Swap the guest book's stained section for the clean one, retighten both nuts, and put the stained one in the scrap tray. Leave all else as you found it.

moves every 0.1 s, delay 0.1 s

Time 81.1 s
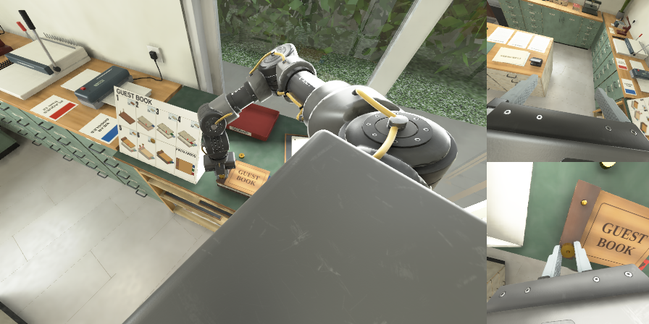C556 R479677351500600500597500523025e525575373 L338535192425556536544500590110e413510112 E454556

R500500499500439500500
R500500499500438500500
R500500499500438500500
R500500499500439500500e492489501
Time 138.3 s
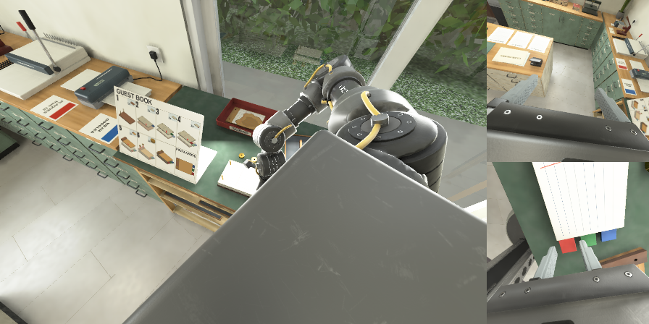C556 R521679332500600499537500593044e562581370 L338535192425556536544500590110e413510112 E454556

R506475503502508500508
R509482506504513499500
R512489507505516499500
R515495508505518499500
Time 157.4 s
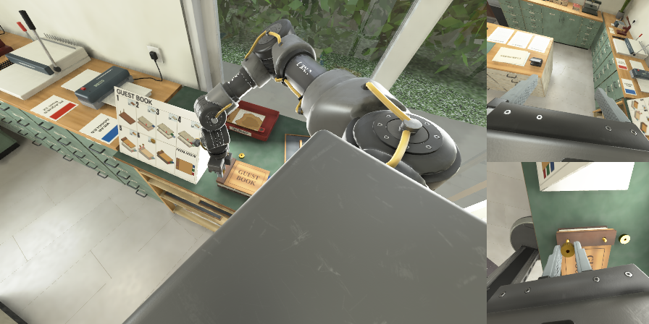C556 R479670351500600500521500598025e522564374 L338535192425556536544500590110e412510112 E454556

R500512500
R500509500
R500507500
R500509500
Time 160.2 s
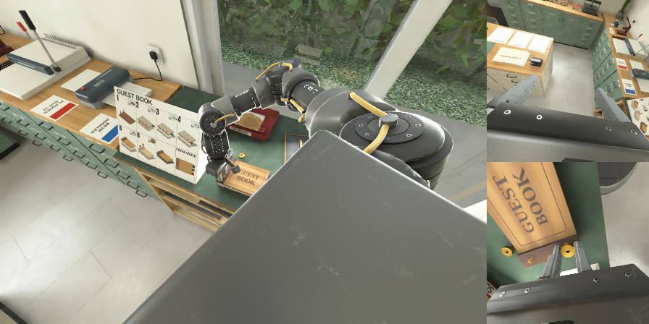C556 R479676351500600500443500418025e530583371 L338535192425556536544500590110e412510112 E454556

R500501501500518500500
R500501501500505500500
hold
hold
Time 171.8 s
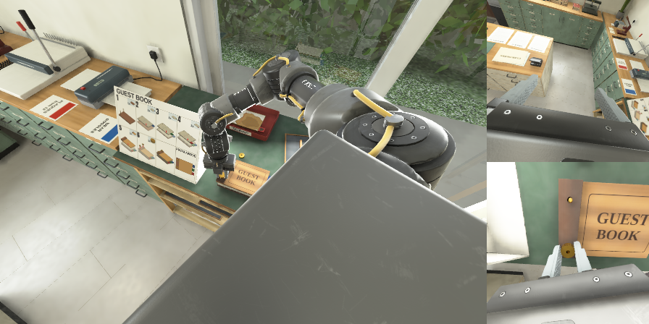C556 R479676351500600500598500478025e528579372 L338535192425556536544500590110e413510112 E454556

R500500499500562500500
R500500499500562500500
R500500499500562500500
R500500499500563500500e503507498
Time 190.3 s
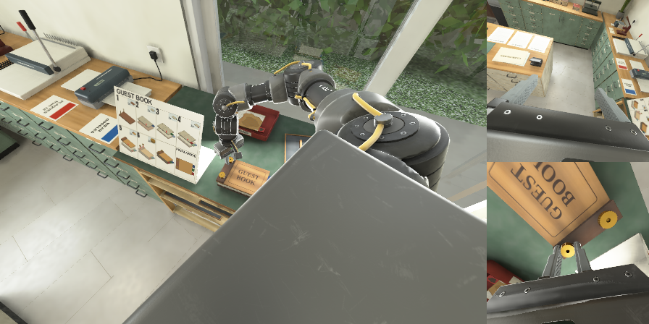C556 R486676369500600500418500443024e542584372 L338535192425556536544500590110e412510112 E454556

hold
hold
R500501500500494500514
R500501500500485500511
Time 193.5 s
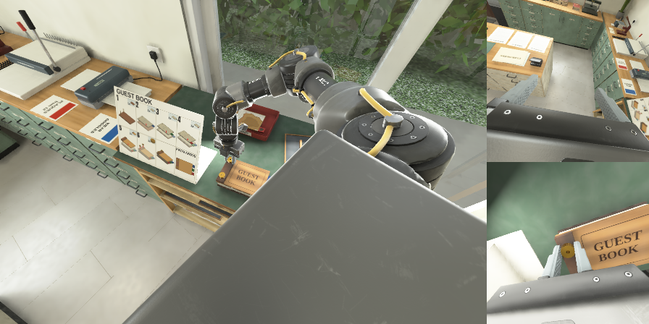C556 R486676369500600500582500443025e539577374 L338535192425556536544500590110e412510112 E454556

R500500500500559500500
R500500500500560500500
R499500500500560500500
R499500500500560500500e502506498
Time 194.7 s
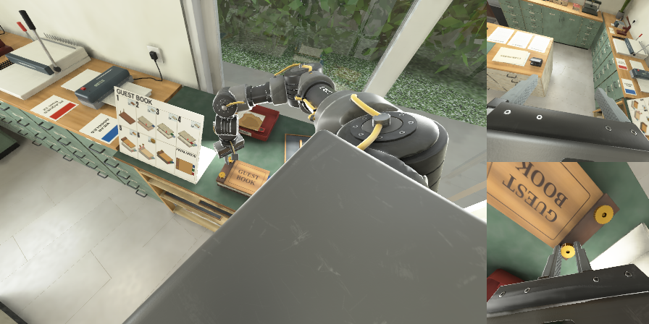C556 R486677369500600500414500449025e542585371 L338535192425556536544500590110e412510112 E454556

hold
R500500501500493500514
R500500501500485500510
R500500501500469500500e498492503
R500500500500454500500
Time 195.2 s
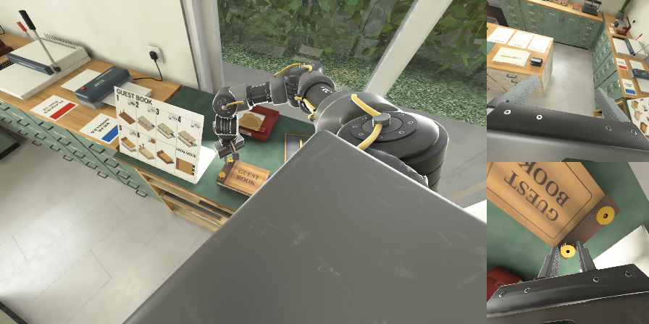C556 R486677370500600500418500443035e542585371 L338535192425556536544500590110e412510112 E454556

R500499500500445500500
R500500499500442500500
R500500499500442500500
R500500499500442500500
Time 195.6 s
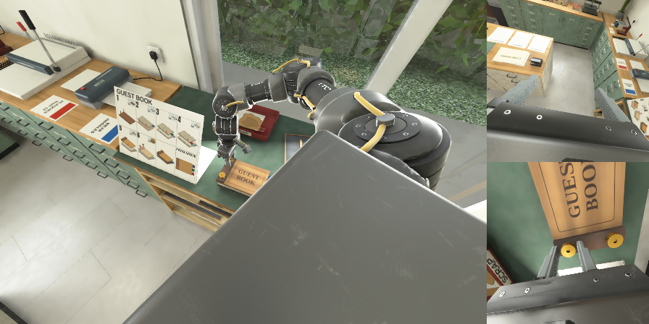C556 R486677370500600500470500404035e541582372 L338535192425556536544500590110e412510112 E454556

R500499500500442500500e496491503
R500500500500442500500
R500500500500442500500
R500500500500442500500e496490503
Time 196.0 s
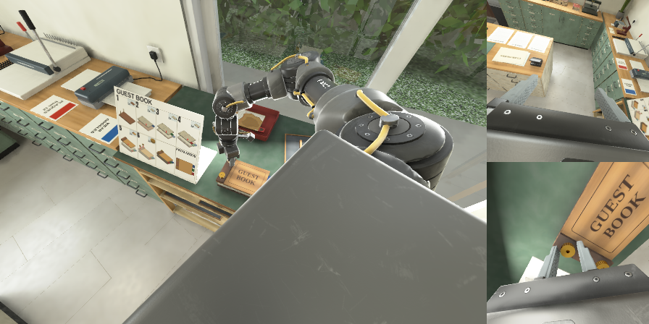C556 R486677369500600500545500410035e540579373 L338535192425556536544500590110e412510112 E454556

R500500500500442500500
R500500500500442500500
R500500500500443500500
R500500500500443500500
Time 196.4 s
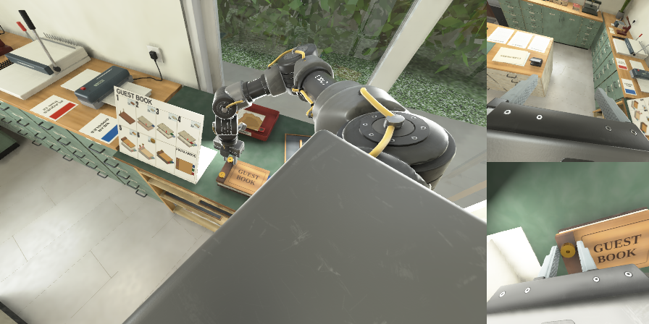C556 R486676369500600500594500466035e538576374 L338535192425556536544500590110e412510112 E454556

R500499500500443501500e495490502
R501500500500442500500
R500500500500442500500
R500500500500450500465
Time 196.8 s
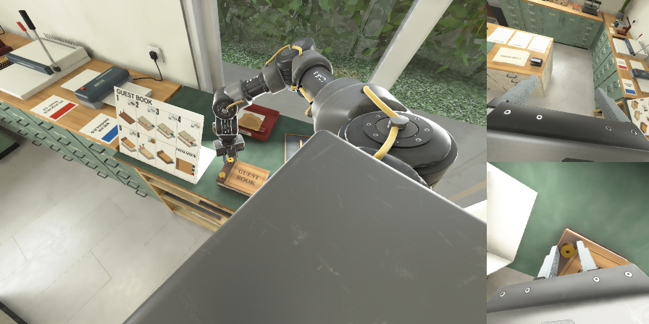C556 R486677369500600500591500541035e536572375 L338535192425556536544500590110e412510112 E454556

R500499500500485501500
R501500500500526500500
R501500500500552500500e504507499
R501500500499560500500
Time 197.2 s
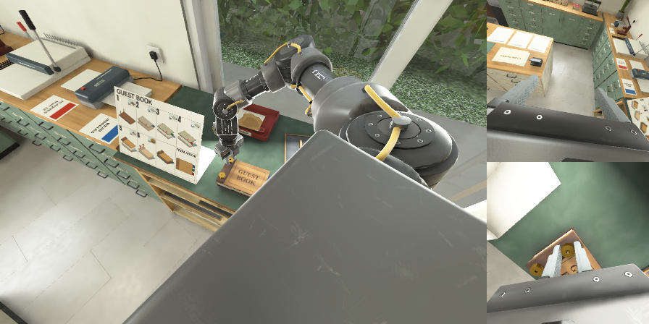C556 R486677370500600500578500563025e536572375 L338535192425556536544500590110e412510112 E454556

R501500500500561500500
R500500500500560500500
R500501500500559500500
R500501500500560500500e503507498
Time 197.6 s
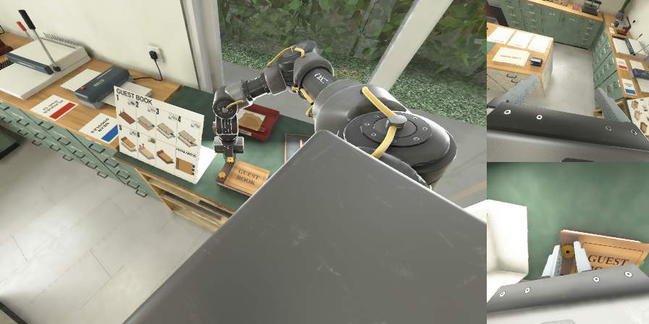C556 R486676370500600500599500489024e538575374 L338535192425556536544500590110e412510112 E454556

R500500500500559500500
R500500500500559500500
R500500500500560500500
R500500500499559500500
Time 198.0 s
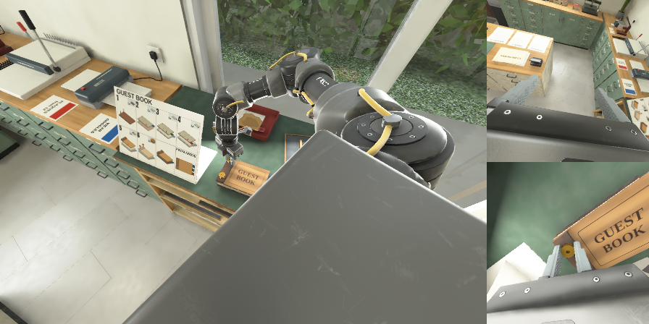C556 R486676370500600500563500422024e540578373 L338535192425556536544500590110e412510112 E454556

R500500500499560500500e502507498
R500500500499559500500
R500500500499560500500
R500500500499560500500
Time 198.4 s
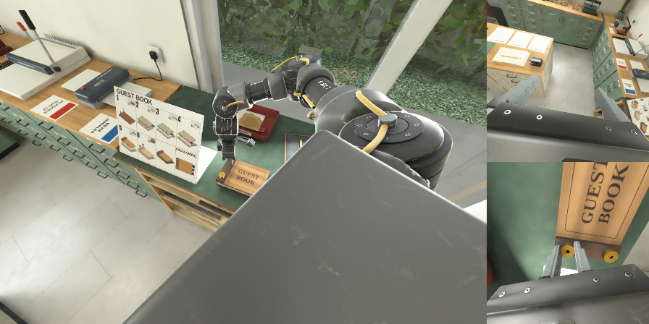C556 R486676370500600500490500401024e541581373 L338535192425556536544500590110e412510112 E454556

R500500500499560500500
R500500500500555500500e501505498
R500500500500538500500
hold
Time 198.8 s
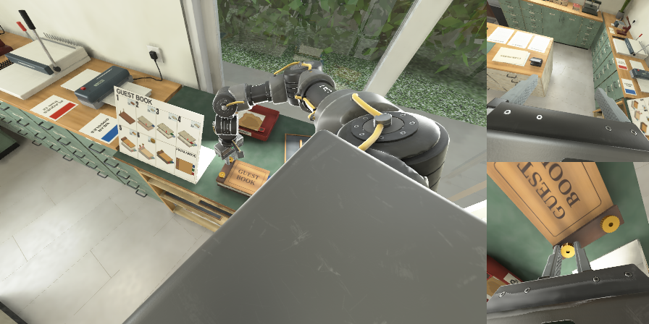C556 R486676369500600500423500437024e542584371 L338535192425556536544500590110e412510112 E454556

hold
hold
R500500501500494500514
R500500501500486500511
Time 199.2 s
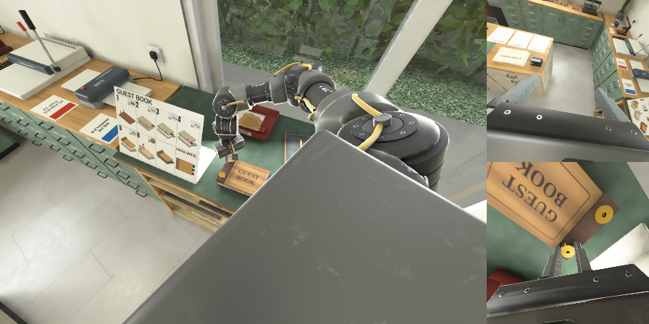C556 R486677369500600500414500449024e542584371 L338535192425556536544500590110e412510112 E454556

R500500500500469500500
R500500500500454500500
R500500500500445500500
R500500500500442500500e497491503
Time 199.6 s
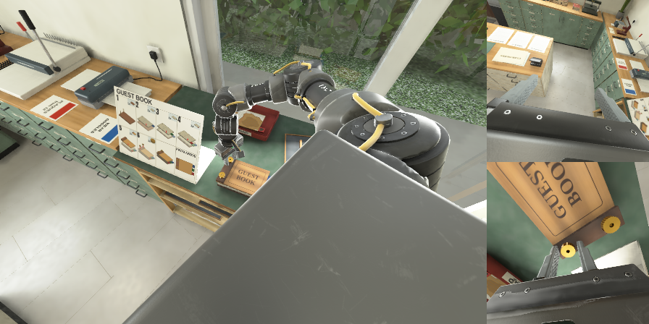C556 R486677369500600500437500422035e541583372 L338535192425556536544500590110e412510112 E454556

R500500500500442500500
R500500499500442500500
R500500500500442500500
R500500500500442500500
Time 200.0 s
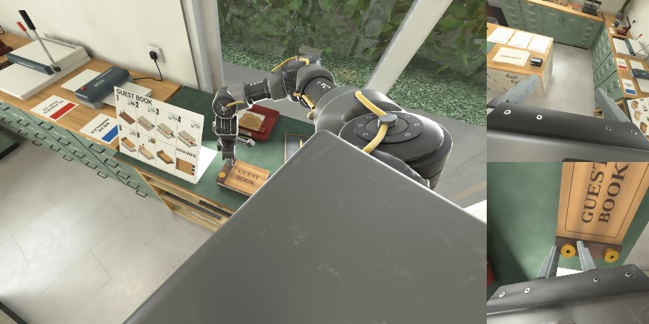C556 R486677370500600500508500400035e540581373 L338535192425556536544500590110e412510112 E454556

R500500500500442500500e496490503
R500500499500442500500
R500500500500443500500
R500500500500443500500
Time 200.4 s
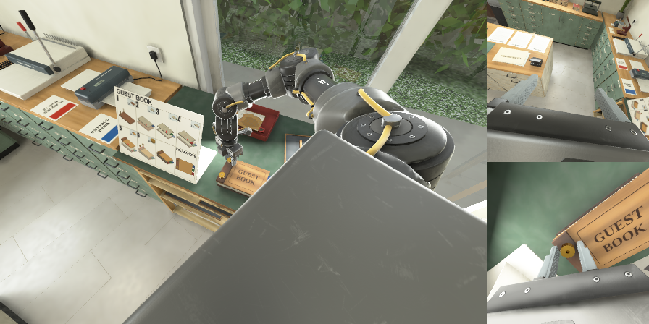C556 R486677369500600500575500434035e539577374 L338535192425556536544500590110e412510112 E454556

R500499500500442501500
R500499500500442500500e495491502
R500500500500442500500
R499500500500442500500
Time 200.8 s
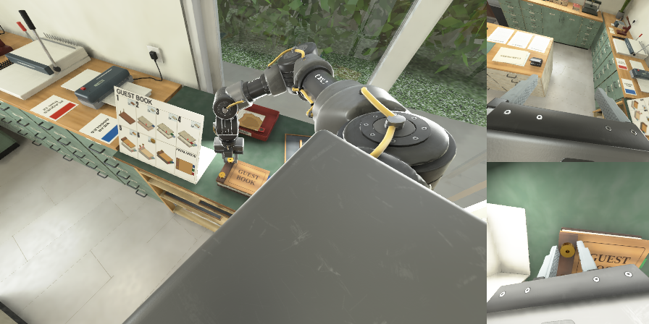C556 R486677369500600500600500504035e538575374 L338535192425556536544500590110e412510112 E454556

R500500500500443500500e494490502
R500500500500450500465
R501500500500485500500
R501500500500526500500
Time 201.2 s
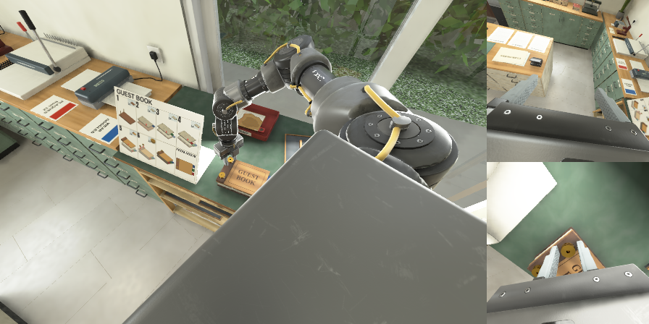C556 R486677369500600500571500570035e535571375 L338535192425556536544500590110e412510112 E454556

R500500500500553500500
R500500500500559500500
R500500500500560500500e505506499
R500500500500560500500
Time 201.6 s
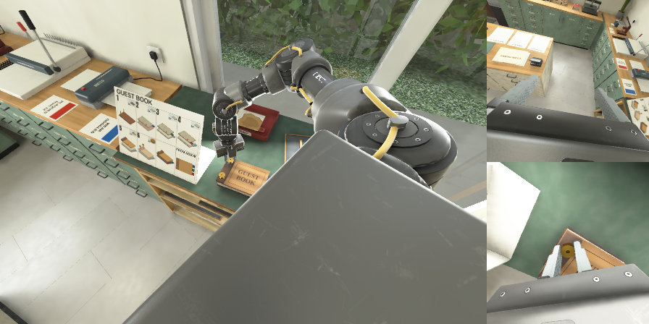C556 R486677369500600500596500528025e537574374 L338535192425556536544500590110e412510112 E454556

R500500500500559500500
R500500500500560500500
R500500500500560500500
R500500500500560500500
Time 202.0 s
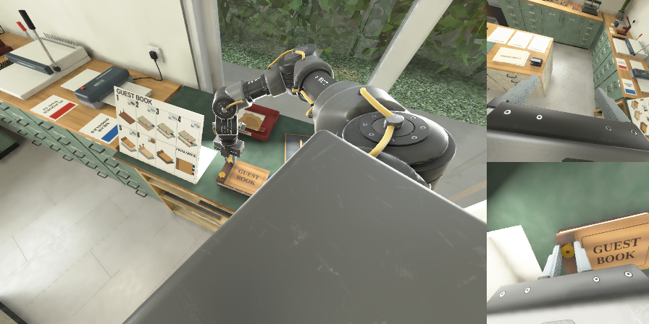C556 R486677369500600500588500452025e538577374 L338535192425556536544500590110e412510112 E454556

R500500500500559500500e504506498
R500500500500559500500
R500500500500560500500
R500500500500560500500
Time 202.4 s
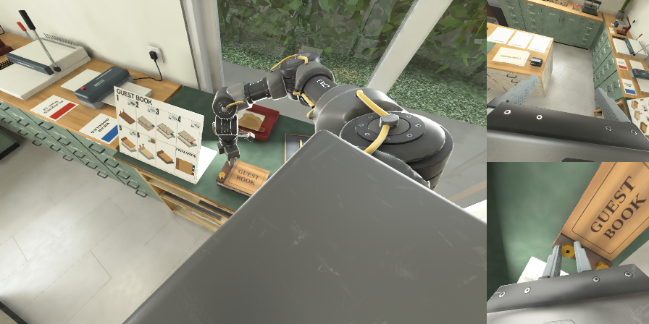C556 R486677369500600500528500404025e540580373 L338535192425556536544500590110e412510112 E454556

R500500500500559500500
R500500500500560500500e502506498
R500500500500559500500
R500500500500556500500
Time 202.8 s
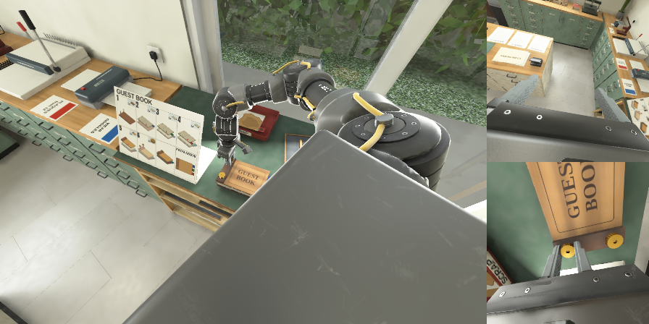C556 R486677369500600500452500412025e541583372 L338535192425556536544500590110e412510112 E454556

R500500500500537500500
R500500500500518500500
hold
hold
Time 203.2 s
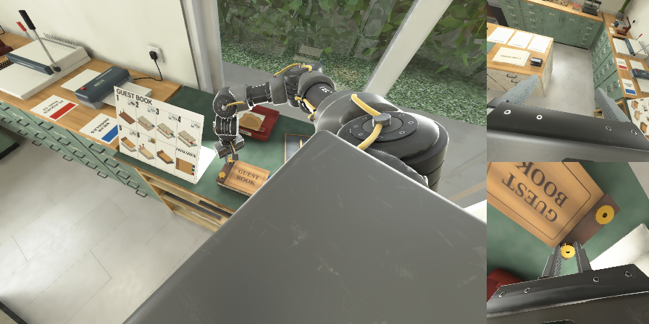C556 R486677369500600500414500449025e542585371 L338535192425556536544500590110e412510112 E454556

hold
R500500500500494500514
R500500500500485500510
R500500500500469500500
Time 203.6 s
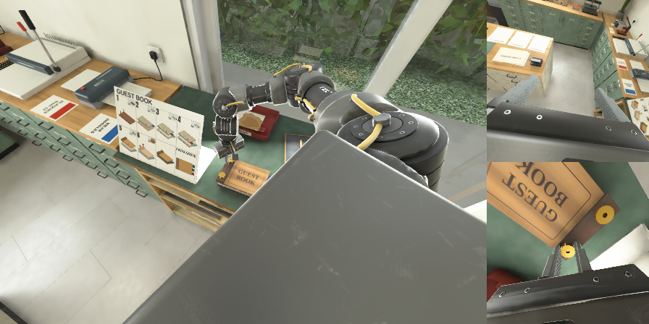C556 R486677369500600500416500446026e542585371 L338535192425556536544500590110e412510112 E454556

R500500500500454500500
R500499500500445500500e496490504
R500499500500442500500
R501500500500442500500
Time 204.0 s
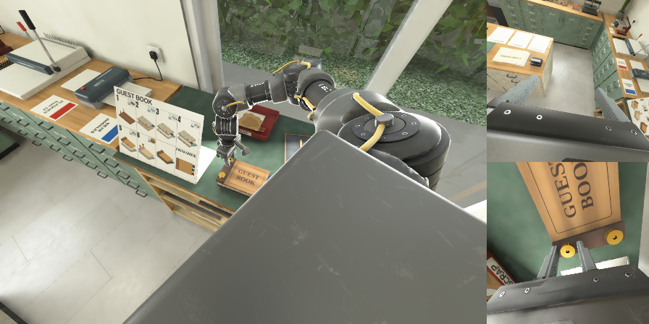C556 R486677369500600500461500408035e541583372 L338535192425556536544500590110e412510112 E454556

R500500500500442500500
R500500500500443500500
R500500500500442500500e496490503
R500500500500442500500
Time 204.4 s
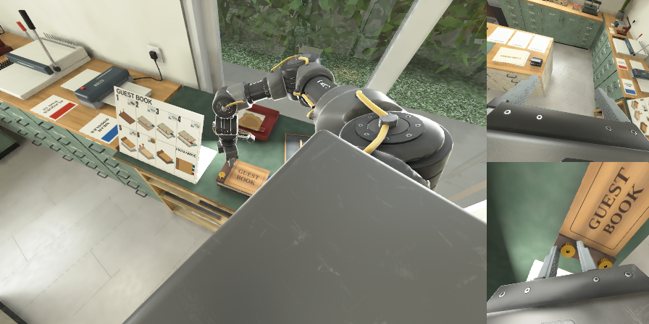C556 R486677369500600500535500407035e540580373 L338535192425556536544500590110e412510112 E454556

R500499500500442500500
R500500500500443500500
R500500500500442500500
R500500500500442501500e496491502
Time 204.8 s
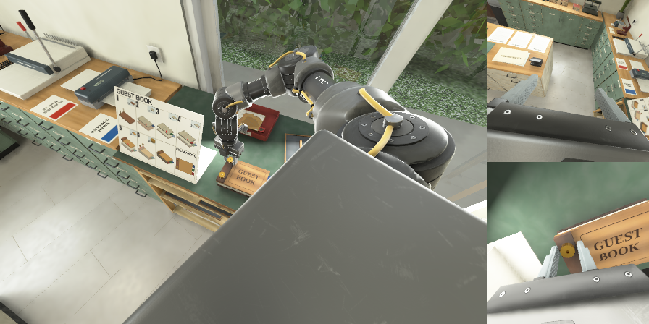C556 R486677369500600500590500457035e539577374 L338535192425556536544500590110e412510112 E454556

R500500500500442501500
R500500500500443500500
R500500500500442500500
R500500500500442500500e494490502
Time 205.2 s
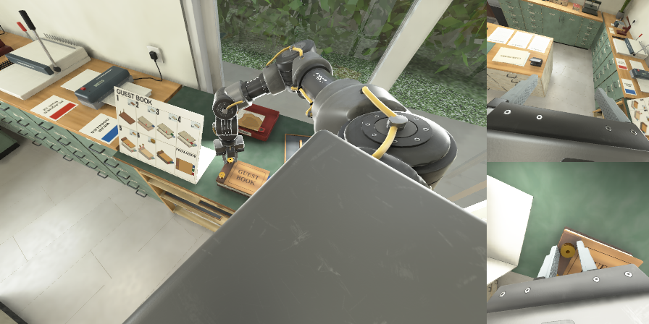C556 R486677369500600500595500531035e537574374 L338535192425556536544500590110e412510112 E454556

R501499500500449500465
R500499500500485500500
R500500500500526500500
R500501500500552500500
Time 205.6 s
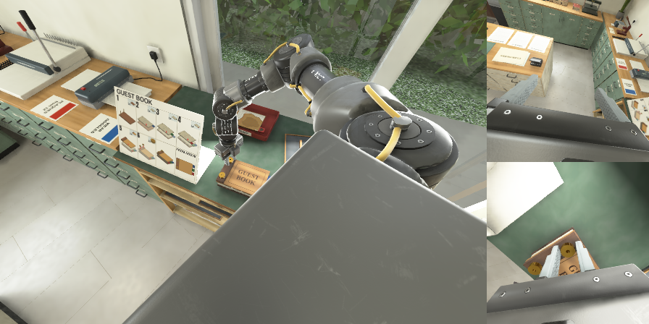C556 R486677370500600500573500569025e535571375 L338535192425556536544500590110e412510112 E454556

R501501500500560500500
R500501500500560500500e505506499
R500501500500561500500
R500501500500560500500
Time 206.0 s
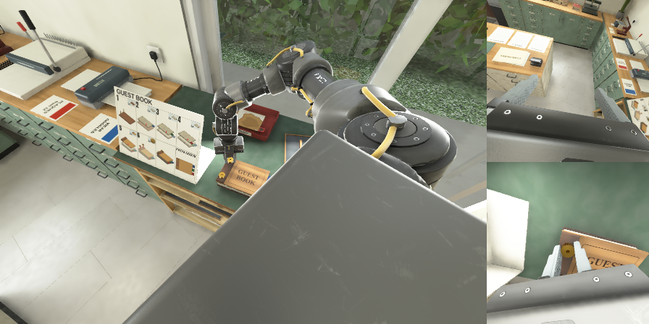C556 R486677370500600500600500500025e537574374 L338535192425556536544500590110e412510112 E454556

R500501500500561500500
R500501500500561500500
R500501500500560500500
R500501500500559500500
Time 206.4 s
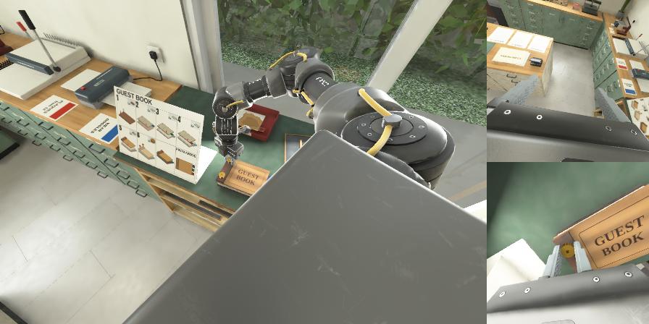C556 R486677369500600500570500428025e539577374 L338535192425556536544500590110e412510112 E454556

R500501500500559500500e502506498
R500501500500560500500
R500501500500560500500
R500501500500560500500
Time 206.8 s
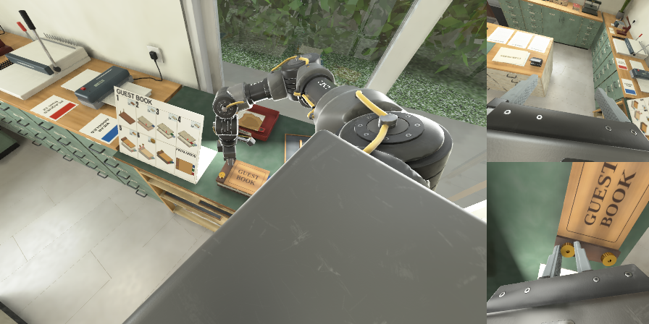C556 R486677370500600500499500400025e540580373 L338535192425556536544500590110e412510112 E454556

R500501500499560500500
R500501500499560500500
R500501500499556500500e501506498
R500501500500538500500
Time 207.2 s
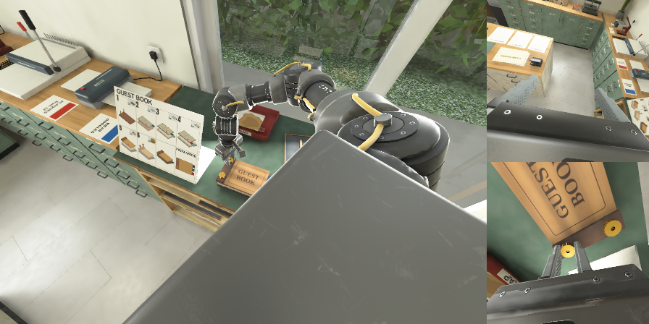C556 R486677369500600500428500430025e542584371 L338535192425556536544500590110e412510112 E454556

hold
hold
hold
R500501500500494500515
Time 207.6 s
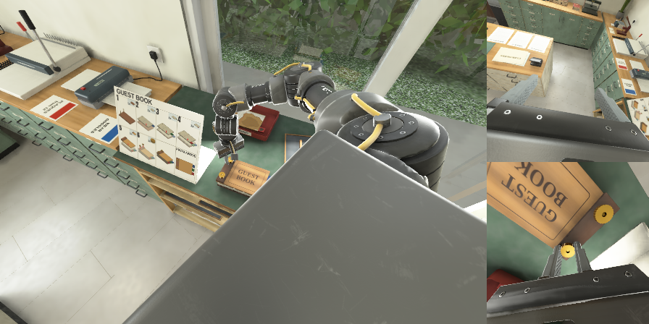C556 R486677369500600500414500449025e542585371 L338535192425556536544500590110e412510112 E454556

R500501500500486500511
R500501500500469500500
R500500501500453500500
R500499501500444500500
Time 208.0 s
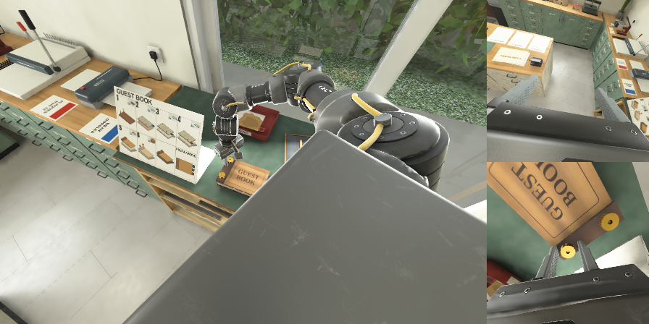C556 R486677369500600500430500429036e542584371 L338535192425556536544500590110e412510112 E454556

R501499500500442500500
R500500500500443500500e497490503
R500500500500442500500
R500500500500443500500
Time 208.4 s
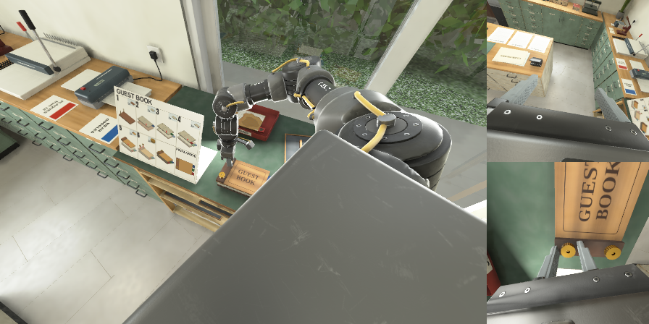C556 R486677370500600500498500400036e541582372 L338535192425556536544500590110e412510112 E454556

R500500500500442500500
R500500499500442500500
R500500499500442501500e496490503
R500500499500442501500
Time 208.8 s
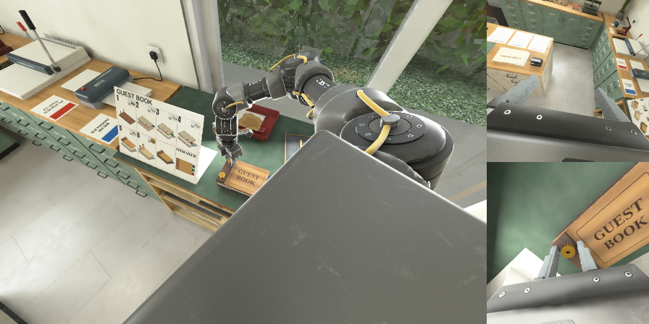C556 R486677369500600500568500427036e539579373 L338535192425556536544500590110e412510112 E454556

R500499501500443500500
R500499500500442500500
R499500500500442500500
R500500500500443500500
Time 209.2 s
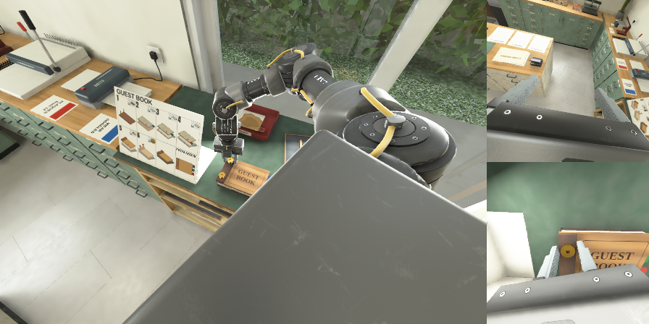C556 R486677369500600500600500494036e538575374 L338535192425556536544500590110e412510112 E454556

R500500501500442500500e494491502
R501500500500442500500
R501500500500450501465
R500500500500487500500
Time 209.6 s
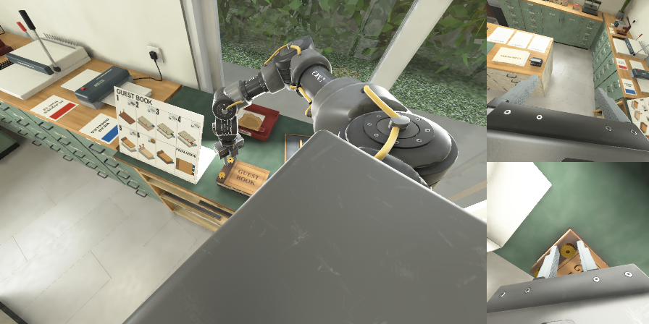C556 R486677369500600500576500565036e536572375 L338535192425556536544500590110e412510112 E454556

R500499500500528500500e502502500
R500500500500554500500
R500500500500562500500
R500500500500563500500
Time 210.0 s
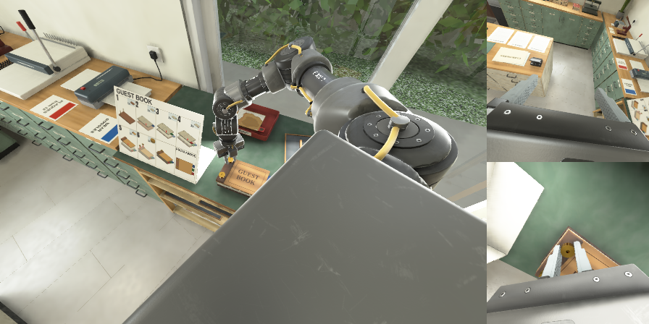C556 R486677369500600500593500536025e536572375 L338535192425556536544500590110e412510112 E454556

R500500500500562500500
R500500500500562500500e504507498
R500500500500562500500
R500500500500562500500
